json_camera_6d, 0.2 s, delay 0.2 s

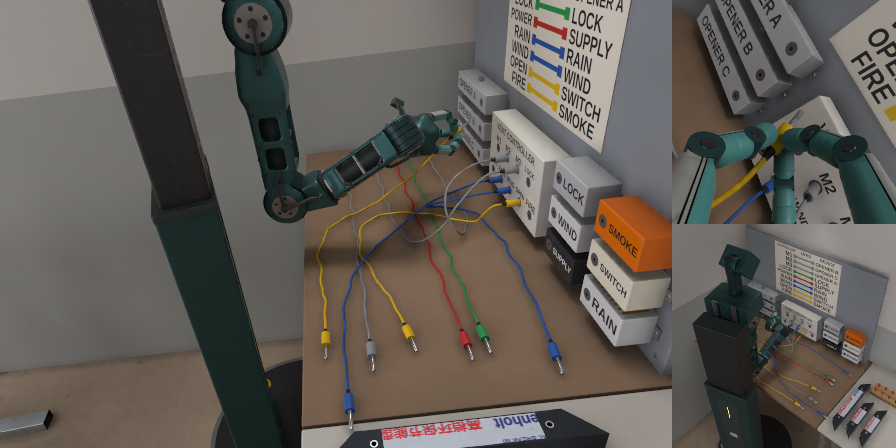R 268 -213 1103, 79 -19 58, 59 1 -80, 9, tips 0 -15 152, 6 4 150, -13 8 152. Base. Camera 605, -11 -85 -52
{"arm": {"position": [0.268, -0.213, 1.103], "rotation": [-0.145, -0.982, -0.124, 0.595, 0.013, -0.804], "gripper": 0.009, "thumb": [0.000, -0.015, 0.152], "index": [0.006, 0.004, 0.150], "middle": [-0.013, 0.008, 0.152]}, "base": [0.000, 0.000, 0.000]}

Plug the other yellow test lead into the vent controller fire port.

{"arm": {"position": [0.294, -0.168, 1.018], "rotation": [-0.035, -0.985, -0.171, 0.436, 0.139, -0.889], "gripper": 0.000, "thumb": [0.000, -0.011, 0.150], "index": [0.006, 0.004, 0.150], "middle": [-0.008, 0.005, 0.150]}, "base": [0.000, 0.000, 0.000]}
